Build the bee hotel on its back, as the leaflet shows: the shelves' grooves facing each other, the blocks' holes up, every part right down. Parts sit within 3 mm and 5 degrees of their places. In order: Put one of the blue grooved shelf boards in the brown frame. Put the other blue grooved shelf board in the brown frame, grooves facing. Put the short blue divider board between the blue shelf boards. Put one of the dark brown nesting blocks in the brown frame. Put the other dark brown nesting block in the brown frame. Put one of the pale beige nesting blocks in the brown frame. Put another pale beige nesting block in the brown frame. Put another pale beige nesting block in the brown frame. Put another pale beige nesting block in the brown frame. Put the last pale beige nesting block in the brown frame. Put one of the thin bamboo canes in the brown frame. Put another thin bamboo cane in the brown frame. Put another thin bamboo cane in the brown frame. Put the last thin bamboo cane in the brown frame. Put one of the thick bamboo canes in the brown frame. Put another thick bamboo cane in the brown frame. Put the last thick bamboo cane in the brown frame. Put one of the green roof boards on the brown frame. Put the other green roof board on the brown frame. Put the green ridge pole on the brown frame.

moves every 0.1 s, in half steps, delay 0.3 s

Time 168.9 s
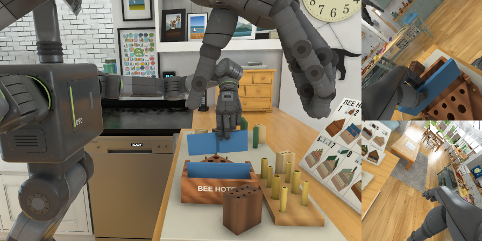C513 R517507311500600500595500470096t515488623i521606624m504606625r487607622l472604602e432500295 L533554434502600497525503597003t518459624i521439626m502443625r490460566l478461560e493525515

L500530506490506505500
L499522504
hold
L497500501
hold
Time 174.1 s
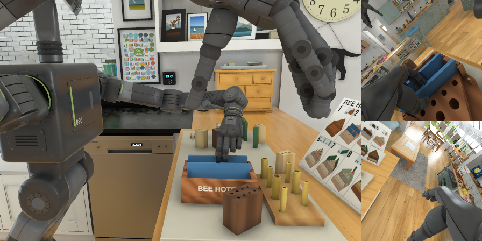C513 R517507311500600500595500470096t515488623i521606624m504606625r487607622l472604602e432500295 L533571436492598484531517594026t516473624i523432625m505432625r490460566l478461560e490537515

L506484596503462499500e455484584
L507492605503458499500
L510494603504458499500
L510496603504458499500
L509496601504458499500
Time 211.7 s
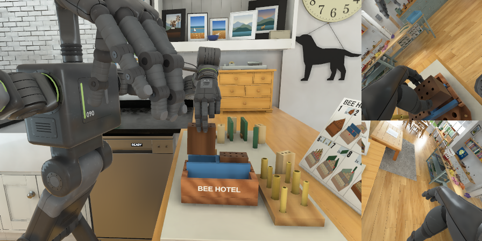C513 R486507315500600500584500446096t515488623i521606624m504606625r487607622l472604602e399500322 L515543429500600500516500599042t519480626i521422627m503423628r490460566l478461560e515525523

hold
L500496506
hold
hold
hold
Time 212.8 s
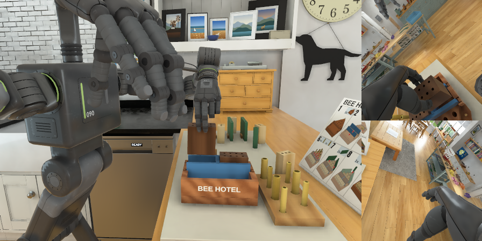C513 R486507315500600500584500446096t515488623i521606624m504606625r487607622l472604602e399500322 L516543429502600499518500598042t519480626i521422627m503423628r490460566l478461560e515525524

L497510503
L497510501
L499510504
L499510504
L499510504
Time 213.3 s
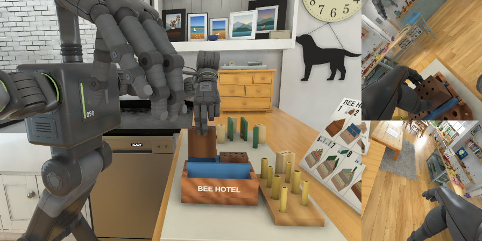C513 R486507315500600500584500446096t515488623i521606624m504606625r487607622l472604602e399500322 L515546429502600498518501598042t519480626i521422627m503423628r490460566l478461560e514527525

L499510502
L499508502
L499508502
L499508502
L501510504
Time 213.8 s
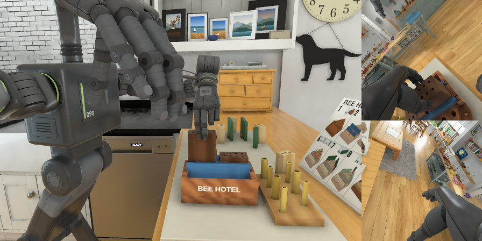C513 R486507315500600500584500446096t515488623i521606624m504606625r487607622l472604602e399500322 L516549429502600498518501598042t519480626i521422627m503423628r490460566l478461560e514529525

L501510503
L501510503
L501510503
L499510504
L499510504
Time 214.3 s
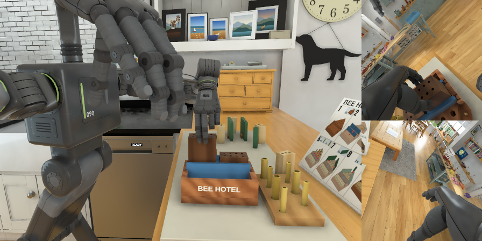C513 R486507315500600500584500446096t515488623i521606624m504606625r487607622l472604602e399500322 L516552429502600498518501598042t519480626i521422627m503423628r490460566l478461560e514530526

L497508503
L499508504
L499510504
L499510504
L497510501
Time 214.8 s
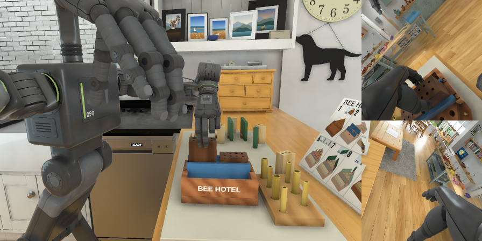C513 R486507315500600500584500446096t515488623i521606624m504606625r487607622l472604602e399500322 L516555429502600498518501598042t519480626i521422627m503423628r490460566l478461560e513532526

L497508501
L497510503
L497508503e499500504
L499510504e499498502
L499508504
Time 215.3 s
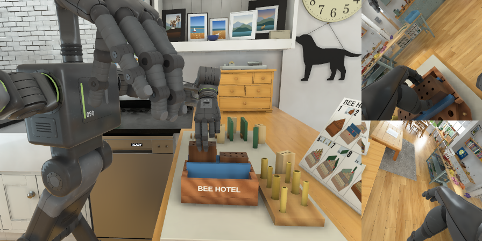C513 R486507315500600500584500446096t515488623i521606624m504606625r487607622l472604602e399500322 L516559429502600498518501598042t519480626i521422627m503423628r490460566l478461560e513534527

L499510504
L497510501
L497510501
L497510501
L499508504
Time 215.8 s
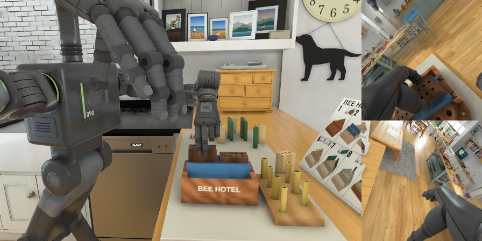C513 R486507315500600500584500446096t515488623i521606624m504606625r487607622l472604602e399500322 L516562429502600498518501598042t519480626i521422627m503423628r490460566l478461560e512534528

L499508504
L499510504
L499510504
L499510504
L499508502
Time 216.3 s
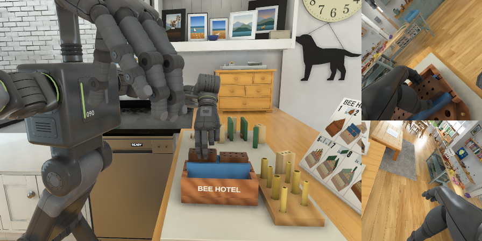C513 R486507315500600500584500446096t515488623i521606624m504606625r487607622l472604602e399500322 L516565429503600498518501598042t519480626i521422627m503423628r490460566l478461560e512536528

L497506501
hold
hold
Lt498497499i500509499m500508498
L499498502t500499500i500501500m500501500
Lt500501500i500499500m500499500
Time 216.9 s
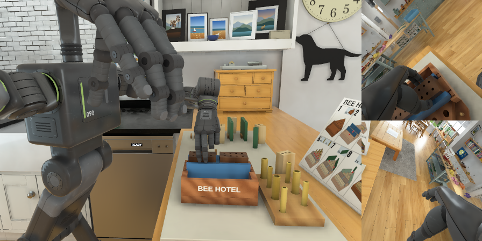C513 R486507315500600500584500446096t515488623i521606624m504606625r487607622l472604602e399500322 L516567429503600498518501598042t519480626i521422627m503423628r490460566l478461560e511537528

Li500497500m500497500
Lt500500499i500497500m500497500
Lt500501500i500497500m500497500
Lt499507499i501494499m501495499
L499496504t497509499i502493499m502494498
L499484504t497505499i502497499m503497498
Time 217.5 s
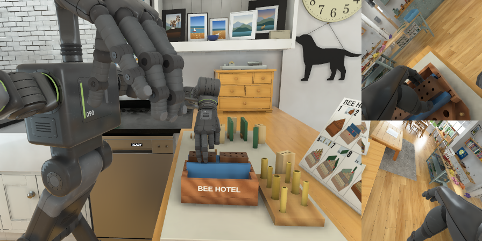C513 R486507315500600500584500446096t515488623i521606624m504606625r487607622l472604602e399500322 L516567429502600498518501598049t519484626i521419627m503421628r490460566l478461560e511537528

L499470504i502501499
L497464501i501503500m502501499
L497466501t499499500i501502500
L499478502
Li500501500
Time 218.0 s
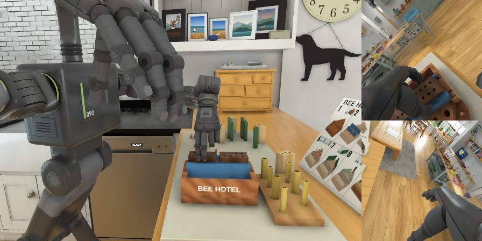C513 R486507315500600500584500446096t515488623i521606624m504606625r487607622l472604602e399500322 L516564429503600498518501598059t516490625i523416625m506416626r490460566l478461560e512535528

L499498504
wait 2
L514498507501498498500t500501500
L536498511499494497500t500490499i500505500m500506499r500500499l501500499
L566498517499486496500t500499500i500502500m500502500r500500499l501500500
L588498521499480496500t500493499i500504499m500504499
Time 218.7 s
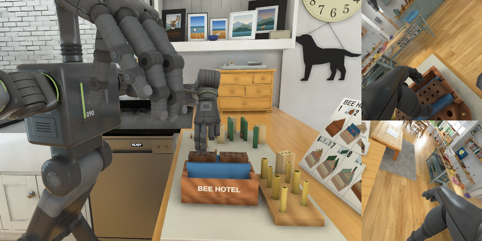C513 R486507315500600500584500446096t515488623i521606624m504606625r487607622l472604602e399500322 L516560429503600498518501598058t515490625i524417626m506417625r490460566l478461560e512534527

L604498524500478494500t500502500i500500499m500499500r500500501
L612498525499478491500
L616498526499476491500i500499500e505482498
L614496526501476492500i500499501e506484489
L614496526501476492500e508482484
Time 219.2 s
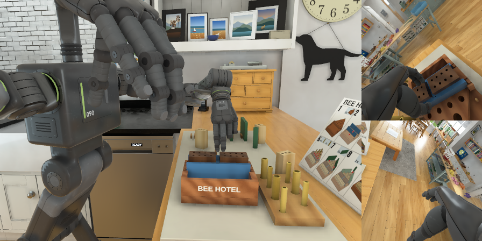C513 R486507315500600500584500446096t515488623i521606624m504606625r487607622l472604602e399500322 L535560433506600499505501600049t515485624i523421625m506420625r490460566l479461560e512533528

L614498526501476492500e509488476
L614504526501476492500
L612508525503476492500
L608514524503478492500
L596518522503480492500
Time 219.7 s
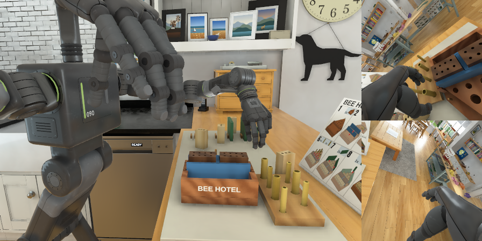C513 R486507315500600500584500446096t515488623i521606624m504606625r487607622l472604602e399500322 L564560439512599501485500599052t515486624i524420626m506420625r490460567l479461560e514529524

L569524516500484494500
L541524510
L517516506
L503506503501498498500
hold
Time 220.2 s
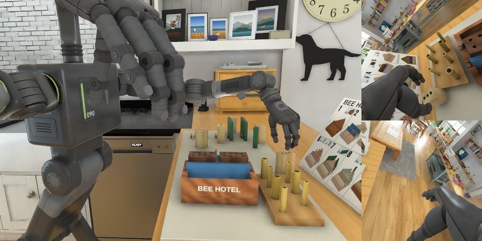C513 R486507315500600500584500446096t515488623i521606624m504606625r487607622l472604602e399500322 L586565444515599505469500595052t515486624i524420626m506420625r490460567l479461560e516528515

hold
hold
L499512502
L499526504
L497536503
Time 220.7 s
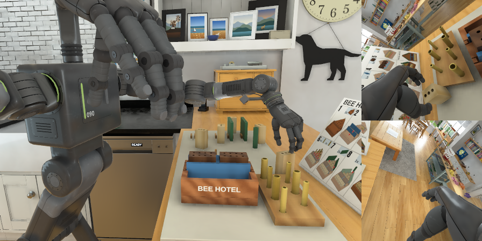C513 R486507315500600500584500446096t515488623i521606624m504606625r487607622l472604602e399500322 L587567444516598506468500595052t515486624i524420626m506420625r490460567l479461560e516529514

L497532503
L499520502
hold
hold
L497496503
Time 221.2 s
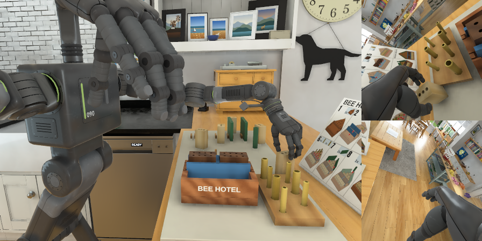C513 R486507315500600500584500446096t515488623i521606624m504606625r487607622l472604602e399500322 L587574444516598506468500595052t515486624i524420626m506420625r490460567l479461560e515532514

hold
hold
Lt502484500i498513500m497511501
Lt502483500i498512500
Li498512500m498511501
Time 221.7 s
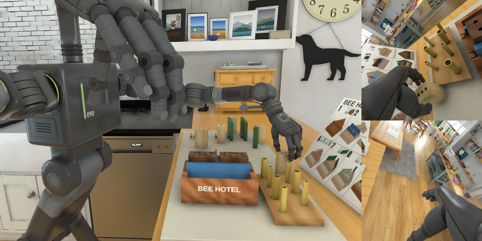C513 R486507315500600500584500446096t515488623i521606624m504606625r487607622l472604602e399500322 L587574444516598506468500595052t515486624i524420626m506420625r490460567l479461560e515532514

Lt501491499i499511499m500511499
Lt501486498i499513498m500513499
Lt502479496i499514497m501514498
Lt502472493m501515496
Lt502467491
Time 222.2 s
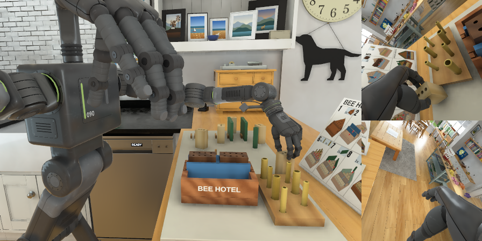C513 R486507315500600500584500446096t515488623i521606624m504606625r487607622l472604602e399500322 L587574444516598506468500595030t517477626i521431626m504432627r490460567l479461560e515532514

Lt502465490
Lt501463489
hold
hold
hold
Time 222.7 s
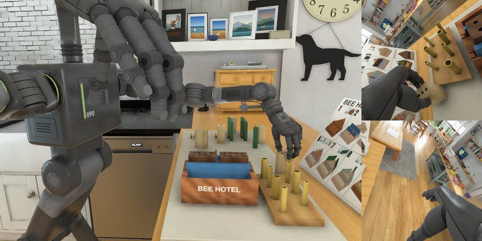C513 R486507315500600500584500446096t515488623i521606624m504606625r487607622l472604602e399500322 L587573444517598506468500595029t517475626i521430627m504431628r490460567l479461560e515532514

L499482502
L497460501
L491424495498494499500e506460506
L481400489498488499500
L466384477498478499500
L454390469500470500500
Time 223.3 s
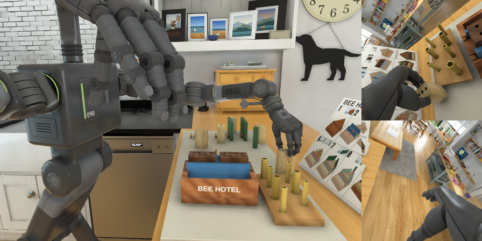C513 R486507315500600500584500446096t515488623i521606624m504606625r487607622l472604602e399500322 L587565443516598506466500594029t517473627i521429627m504430629r490460567l479461560e516529515

L445406459500462500500
L441430456502460501500
L440458455500458500500
L440476455500456500500
L438492454499456502500
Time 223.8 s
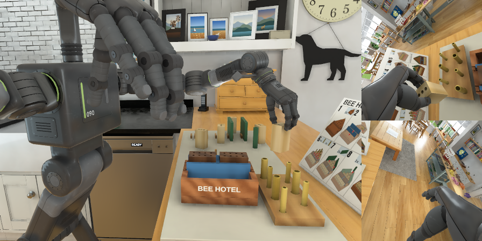C513 R486507315500600500584500446096t515488623i521606624m504606625r487607622l472604602e399500322 L576544435515598510445500583029t517473627i521429627m504430629r490460567l479461560e517518515

L438494454499456502500e501480456
L436498454500456500500
L438498454500456500500
L436498454500456500500
L440500455499458502500
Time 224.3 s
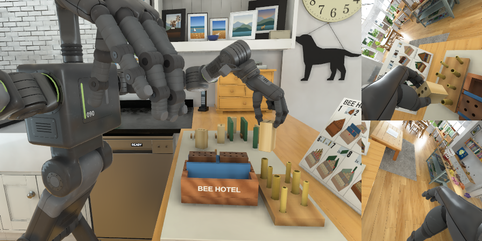C513 R486507315499600500584500446096t515488623i521606624m504606625r487607622l472604602e399501322 L562541424510598514419500558029t517473627i521429627m504430629r490460567l479461560e517513506

L439502457499458502500
L444504461502462501500
L456506469502470501500e485490440
L471506481500480500500e489490464
Le494490481
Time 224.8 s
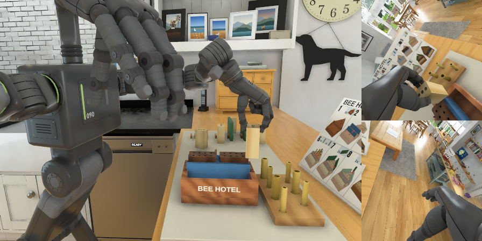C513 R486507315500600500584500446096t515488623i521606624m504606625r487607622l472604602e400501322 L547542413504599517404499526029t517473627i521429627m504430629r490460567l479461560e515512489

L495502502500496500500
L499498504
hold
hold
hold
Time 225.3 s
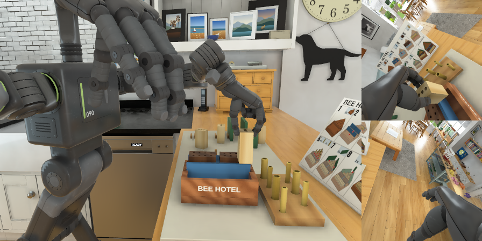C513 R486507315500600500584500446096t515488623i521606624m504606625r487607622l472604602e399500322 L543543410502598517401499517029t517473627i521429627m504430629r490460567l479461560e514510485

hold
L497498501502500501500
L497500501506498500500
L496504501507498498500
L496506501
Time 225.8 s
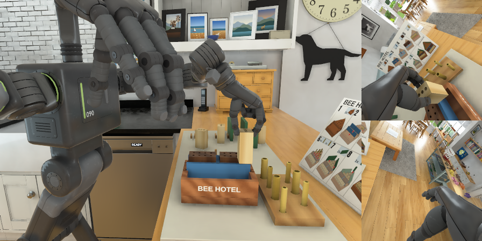C513 R486507315500600500584500446096t515488623i521606624m504606625r487607622l472604602e399500322 L543543410502598518401499517029t517473627i521429627m504430629r490460567l479461560e514510484

L497510503
L499512504
L501512504
L499510504
L499510504
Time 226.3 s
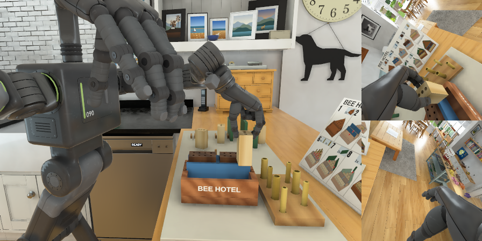C513 R486507315500600500584500446096t515488623i521606624m504606625r487607622l472604602e399500322 L543546410503598521401499516029t517473627i521429627m504430629r490460567l479461560e513511483

L497510503
L499510502
L499510502
L499510504
L499510504
